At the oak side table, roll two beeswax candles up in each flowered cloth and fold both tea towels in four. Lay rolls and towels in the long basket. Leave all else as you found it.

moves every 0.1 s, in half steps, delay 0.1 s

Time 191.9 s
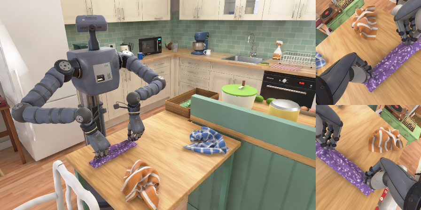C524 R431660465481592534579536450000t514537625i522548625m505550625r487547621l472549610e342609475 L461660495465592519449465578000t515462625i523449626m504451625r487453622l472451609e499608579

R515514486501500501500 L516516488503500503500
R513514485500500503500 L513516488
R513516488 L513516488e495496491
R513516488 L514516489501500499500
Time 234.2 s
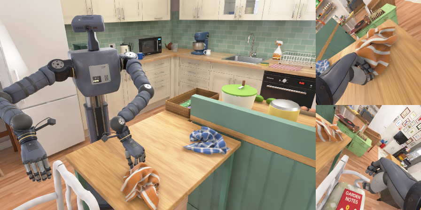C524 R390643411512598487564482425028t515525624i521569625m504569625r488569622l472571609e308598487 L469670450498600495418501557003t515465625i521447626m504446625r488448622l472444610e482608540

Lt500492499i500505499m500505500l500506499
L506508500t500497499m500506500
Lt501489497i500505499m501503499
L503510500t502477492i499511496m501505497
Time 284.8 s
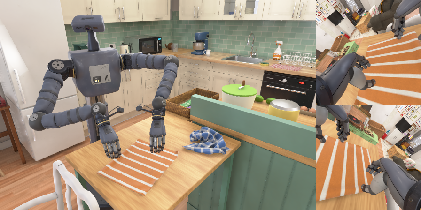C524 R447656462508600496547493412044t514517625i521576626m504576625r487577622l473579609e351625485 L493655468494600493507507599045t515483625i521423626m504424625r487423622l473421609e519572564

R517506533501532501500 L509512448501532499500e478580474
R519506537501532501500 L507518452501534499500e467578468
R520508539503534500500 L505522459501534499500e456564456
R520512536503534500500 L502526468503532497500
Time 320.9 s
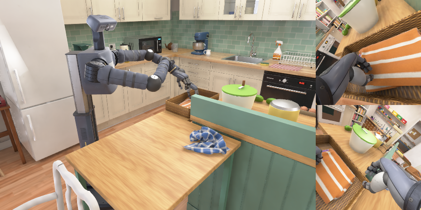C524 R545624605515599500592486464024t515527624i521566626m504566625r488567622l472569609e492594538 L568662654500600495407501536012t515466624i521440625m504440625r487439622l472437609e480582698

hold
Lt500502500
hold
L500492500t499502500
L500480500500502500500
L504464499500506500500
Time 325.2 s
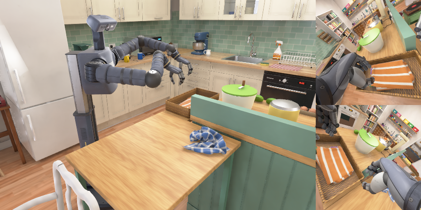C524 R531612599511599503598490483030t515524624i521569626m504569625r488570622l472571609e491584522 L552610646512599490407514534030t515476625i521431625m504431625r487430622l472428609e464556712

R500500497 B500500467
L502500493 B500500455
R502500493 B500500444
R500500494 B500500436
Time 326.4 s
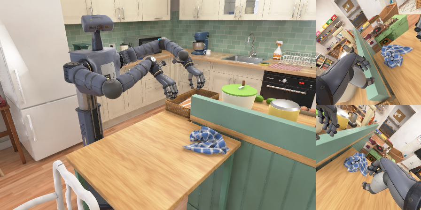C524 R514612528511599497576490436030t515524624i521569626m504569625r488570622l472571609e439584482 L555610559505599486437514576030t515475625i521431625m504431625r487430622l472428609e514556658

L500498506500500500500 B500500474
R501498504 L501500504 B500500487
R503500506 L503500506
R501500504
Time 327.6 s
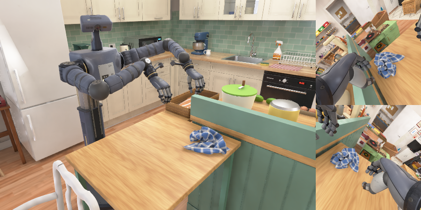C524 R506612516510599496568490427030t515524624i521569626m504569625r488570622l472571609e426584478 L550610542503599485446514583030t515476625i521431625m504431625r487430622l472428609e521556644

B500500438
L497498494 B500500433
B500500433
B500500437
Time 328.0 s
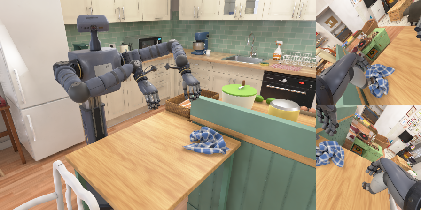C524 R487612495510599494553490416030t515524624i521569626m504569625r488570622l472571609e401584474 L536610511500599485463514592030t515475625i521431625m504431625r487430622l472428609e528556617

L500500503 B500500445
B500500456
L501500504 B500500469
B500500485
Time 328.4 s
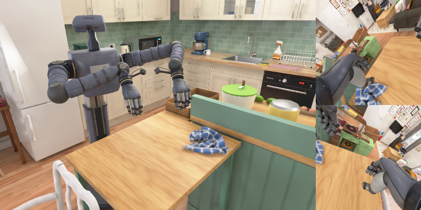C524 R470612481509599493539490408030t515524624i521569626m504569625r488570622l472571609e384584474 L521610489498599485478514597030t515475625i521431625m504431625r487430622l472428609e529556598

R504500504 L505500506
hold
hold
hold
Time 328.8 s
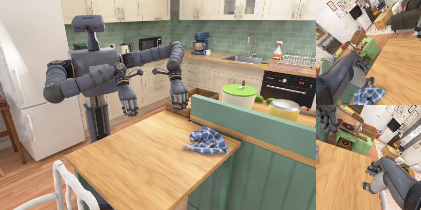C524 R469612481509599493537490408030t515524624i521569626m504569625r488570622l472571609e383584474 L520610488498599485480514597030t515475625i521431625m504431625r487430622l472428609e530556598

hold
R485500492499494499500 Lt500503500i500497500m500497500r500497500l500497500
R469502485497488497500 L501502501500498500500
R453504476496480496500 L501508501500492500500
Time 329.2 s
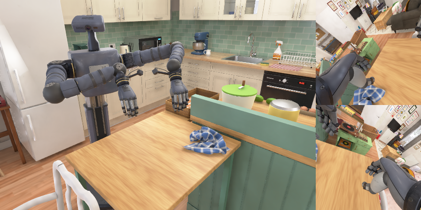C524 R467613480509599492540489409030t515524624i521569626m504569625r488570622l472571609e378584473 L520610488498599485479514597033t515477625i521429625m504429625r487429622l472427609e530556598

R440504469493474496500 L499516501503486500500
R435504463492474494500 L499526501503476500500
R435506463493474493500e387506491 L501534501501468501500
R437506466495472494500 L504540504503466503500
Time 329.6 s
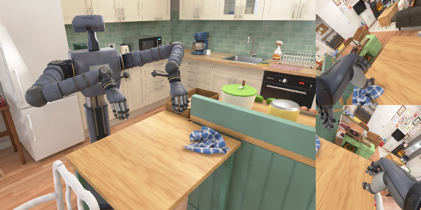C524 R454613472515598489556482419030t515524624i521569626m504569625r488570622l472571609e355587469 L520615489500599486466513593036t515478624i521428625m504428625r487427622l472425609e529556596

R439504467493472496500 L505542506504464502500
R443504469493476496500 L505542506503464500500
R448506472496478496500 L504542504501466501500e495508472
R460502478496482496500 L505544506501466501500e494506470
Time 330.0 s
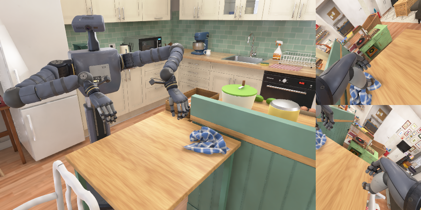C524 R442615466520597487569477431030t515524624i521569626m504569625r488570622l472571609e337588472 L522623490501599488444511582036t515478625i521428625m504428625r487427622l472425609e529558592

R471502484497488497500 L508546506501464501500
R486500491 L508548506501464501500
L508550506503466503500
L508550506503466503500
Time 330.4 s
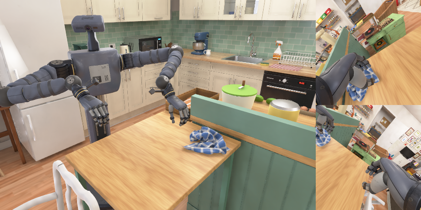C524 R436615463524596488575474439030t515524624i521569626m504569625r488570622l472571609e326587475 L523633491503599490424509565036t515478625i521428625m504428625r487427622l472425609e528561585

L508548506501464501500
L508548506501464501500e487518460
R499500501 L510546505503466503500e487520463
L511546503503466503500
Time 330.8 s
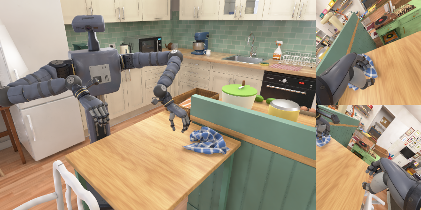C524 R436615463524596488574474439030t515524624i521569626m504569625r488570622l472571609e326587475 L525644493504600492409506542036t515478625i521428625m504428625r487427622l472425609e526566577

L514548503501466504500
L517552503501466504500
L517558503500466503500
L516560502500472503500e485538473
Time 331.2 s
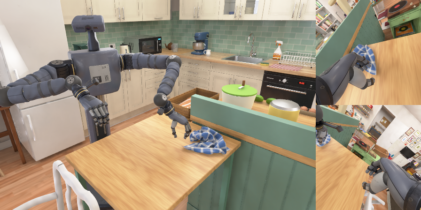C524 R436615463523596488574474438030t515524624i521569626m504569625r488570622l472571609e326587475 L529657493502600495401503513036t515478625i521428625m504428625r487427622l472425609e522576569

L517558503500480503500e487534477
R500500500 L514546500500488500500e489524486
L511532500500494500500
L506516500
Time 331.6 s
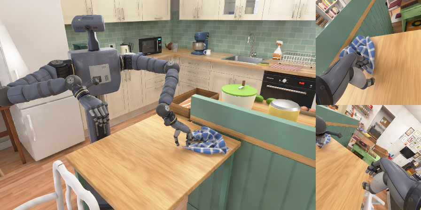C524 R436615463523596488574474438030t515524624i521569626m504569625r488570622l472571609e326587475 L532668493501600495400501499036t515478625i521428625m504428625r487427622l472425609e519582565

hold
hold
hold
L500502500
L500504500
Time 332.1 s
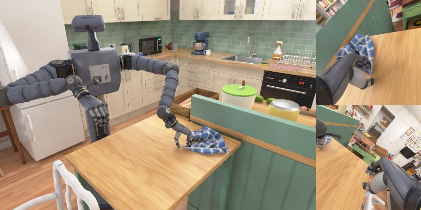C524 R436615463524596488574474438030t515524624i521569626m504569625r488570622l472571609e326587475 L532670493501600495400501499036t515478625i521428625m504428625r487427622l472425609e519582565

L500506500
L499506501
L499508501
hold
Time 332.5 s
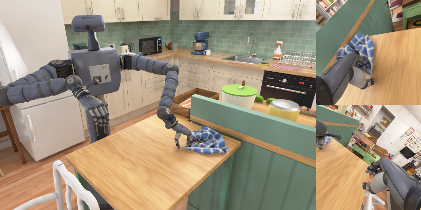C524 R436615463524596488574474438030t515524624i521569626m504569625r488570622l472571609e326587475 L532670493502600495400502499036t515478624i521428625m504428625r487427622l472425609e519583565

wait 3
L500506500t500494500i500505500m500504501r500506500l500505500
L503506500
L503506500t500494500i500505500m500505500r500506500l500505500
L503506500t500495500i500505500m500505500r500506500l500505500
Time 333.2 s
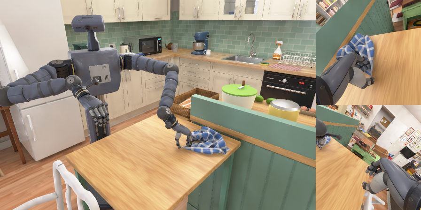C524 R436615463524596488574474438030t515524624i521569626m504569625r488570622l472571609e326587475 L533670493502600495400502499027t515474625i521432625m504431625r487433622l472430609e519583565

L504506502t500495500i500505500m500505500r500506500l500505500
L506508503i500505500m500504500r500506500l500505500
L506508503t500495499i500505500m500504500r500506500l500505500
L507508502t500494499i500505500m500504500r500506500l500505500
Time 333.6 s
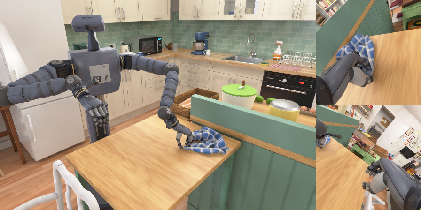C524 R435615463524596488574474438030t515524624i521569626m504569625r488570622l472571609e326587475 L534670493501600494400501499018t515471625i521438625m504437625r487440622l472436609e519583565

L507506502t500494500i500505500m500504501r500506500l500505500
L504506502i500505500m500503501r500506499l500505500
L504508502t500496500i500505500m500504501r500506499l500505500
L504508502t500494500i500505500m500504501r500506500l500505500
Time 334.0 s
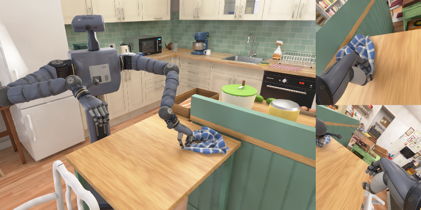C524 R436615463524596488574474438030t515524624i521569626m504569625r488570622l472571609e326587475 L535670493501600495400501499007t515466625i521444626m504442625r487447622l472442609e520583565

L504508502t500493499i500506499m500504500r500505500l500505500
Lt500493499i500506499m500505500l500505500
Lt500492499i500506499m500505500l500505500
Lt500494500
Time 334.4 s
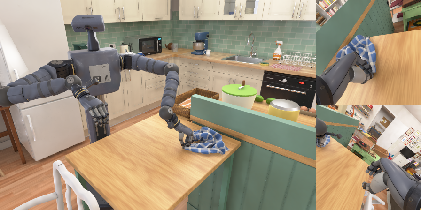C524 R436615463524596488574474438030t515524624i521569626m504569625r488570622l472571609e326587475 L535670493501600494400501499000t515463625i521449626m504448625r487453621l472448609e520583566

L500508503t500497499m500505500
Lt501485495i499508497m500503498
Lt502473490i498513495m501506497
Lt504464484i497517492m501507496
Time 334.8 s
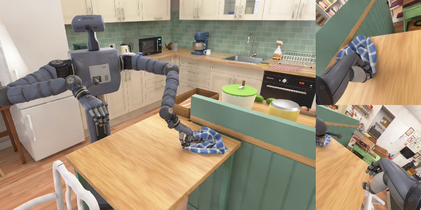C524 R436615463524596488574474438030t515524624i521569626m504569625r488570622l472571609e326587475 L535670493501600494400501499000t515463626i522450625m504451625r487453621l472451609e520583566

hold
hold
L500496503501502499500
L497484503501504499500
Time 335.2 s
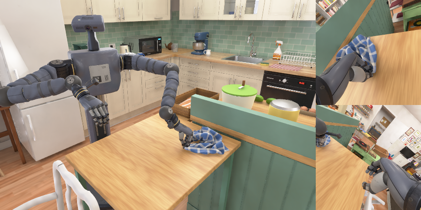C524 R436615463524596488574474438030t515524624i521569626m504569625r488570622l472571609e326587475 L535670494502600495400502500000t514458625i523450626m504451625r487453621l472451609e520583566

L496470501502506496500
L492456500499508493500
L486452500500512492500
L483454499500514492500
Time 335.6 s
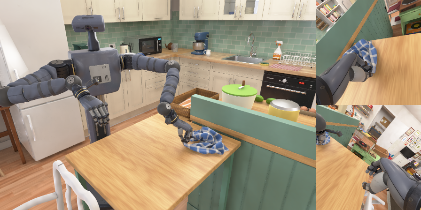C524 R436615463523596488574474438030t515524624i521569626m504569625r488570622l472571609e326587475 L534663494505600495400505505000t514458625i523450626m504451625r487453621l472451609e521580567

L482456498500514492500e503466506
L478458494499516490500
L473460492499518490500
L472462494497520491500
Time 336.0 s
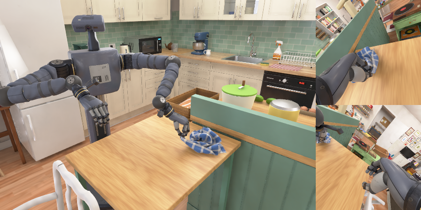C524 R436615463523596488574474438030t515524624i521569626m504569625r488570622l472571609e326587475 L529652493512599493403514518000t514458625i523450625m504451625r487453621l472451609e522572569

L472466491497518491500
L475472491499516493500
L480480494499514496500t505470486
L486486497499510496500
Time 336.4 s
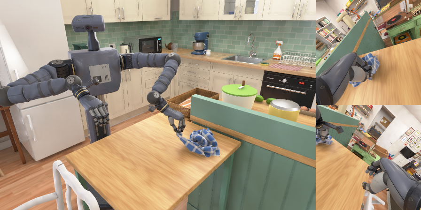C524 R436615463524596488574474438030t515524624i521569626m504569625r488570622l472571609e326587475 L524646491516598490406519530000t513458625i523450625m504451625r487453621l472451609e522569570

L492492497
hold
L500500500
hold
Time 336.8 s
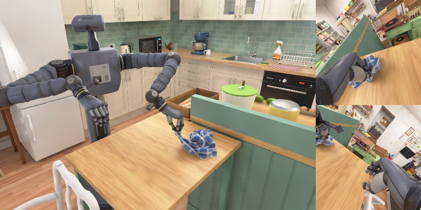C524 R436615463524596488574474438030t515524624i521569626m504569625r488570622l472571609e326587475 L522645490517598489408520532000t513458625i523450625m504451625r487453621l472451609e522568570

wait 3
R500500500499498499500 L496482498499506496500e499486501
R500500500499494496500 L490462498496510493500e498476504
R499498501496492493500 L483442497495514489500e500466511
R499498501496490490500 L479426495493516484500e500462514
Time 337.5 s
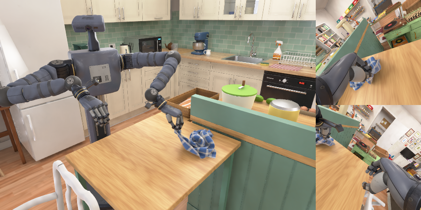C524 R436615463526596487576472441030t515524624i521569626m504569625r488570622l472571609e324588476 L521639490521597486410524537000t513458625i523451625m504451625r487453621l472451609e522563571

R500498503496490490500 L479420495493518484500e499460517
R501498501496490490500 L480420494492518486500e499458520
R501498501496490490500 L482420495492518486500e498460521
R500498500496490490500 L482422495492518486500e499464523
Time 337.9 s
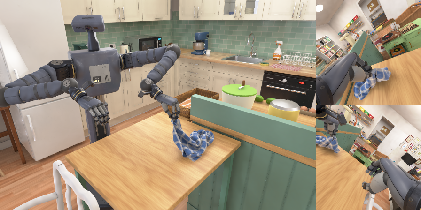C524 R436614463534593486577464448030t515524624i521569626m504569625r488570622l472571609e320589478 L517621488529593477420537546000t513458625i523451625m504450625r487453621l472451609e522554576

R501498501496490490500 L483420494492518488500e499466525
R500500500496490490500 L483420494492518488500m501508496e498466527
R500500500496490490500 L483420494490518487500e496468525
R501498499496490490500 L485420492490516487500e498470527
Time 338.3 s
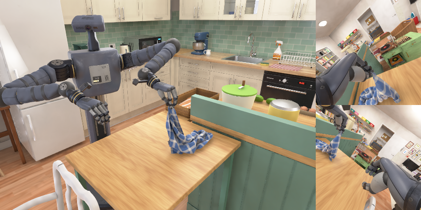C524 R437614463542590486578457455030t515524624i521569626m504569625r488570622l472571609e317590479 L513603487534588466431548554000t513457625i523451625m504450625r487453621l472451609e522546582

R501498499496490490500 L485420492490516490500e498472527
R501500501496488490500 L485420492490518490500e496474528
R501500501496488490500 L485422492489518488500e496476528
R500500500496490490500 L485422492488516490500e498480527
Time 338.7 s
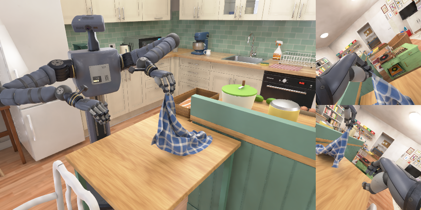C524 R437614463549586487578450463030t515524624i521569626m504569625r488570622l472571609e315590481 L510587485536582457441556558000t513457625i523451625m504450625r487453621l472451609e521541586

R500500500496490490500 L486420491489516491500e498482527
R503500500496490490500 L489420494489516491500e498482530
R503498500496490490500 L492420497489516491500e499484531
R500498500495490491500 L494418497489516491500e499486531
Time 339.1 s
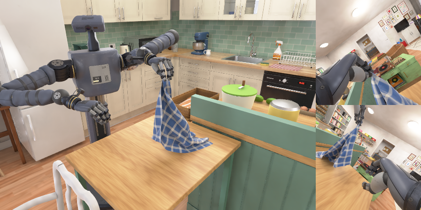C524 R438614463556582489577443471030t515524624i521569626m504569625r488570622l472571609e312590482 L507569483536576445453565559000t512457625i523451625m504450625r487453621l472451609e521537592

R501500501495490491500 L497418500489516491500e499490531
R501500501496490490500 L499418501489514494500e499490531
R500500500496488490500 L500418503489512494500e498490527
R501498499496490490500 L500420503492512494500e496490525
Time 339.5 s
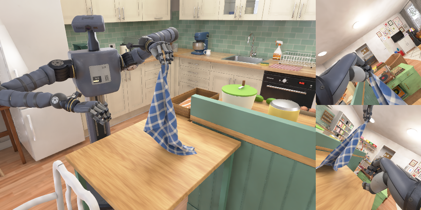C524 R439613463564577491574436480030t515524624i521569626m504569625r488570622l472571609e311588482 L506548482533568434465574558000t512457624i523452625m504450625r487453621l472451609e520533601

R503498500496490490500 L501426501492512497500e495490521
R501500499497492491500 L501432501492510497500e497490517
R501498499497494494500 L501448501493506496500e497492511
R501500501499496496500 L501464501494504497500
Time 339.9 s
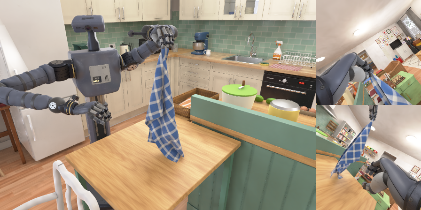C524 R439613463569572493571430487030t515524624i521569626m504569625r488570622l472571609e312582481 L506532482530562428472578556000t512457624i523452625m504450626r487453621l472451609e519531604

L500482500
hold
hold
hold
